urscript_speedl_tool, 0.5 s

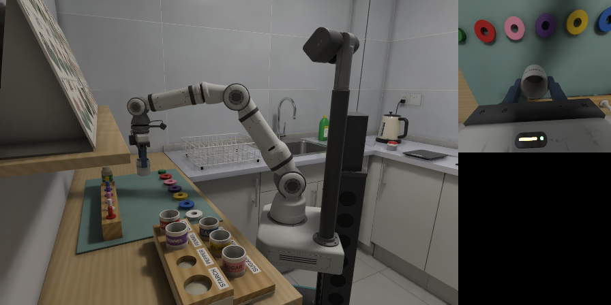R -345 300 1026, 0 100 0, 44 0 -90, 53. Base. Camera 435, 0 24 97, 100 0 0

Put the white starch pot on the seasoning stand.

speedl(in_tool([0.002, 0.240, -0.025, 0.00, 0.00, 0.00]), a=5)
rq_move(154)
set_base([0.000, 0.000, 0.000])
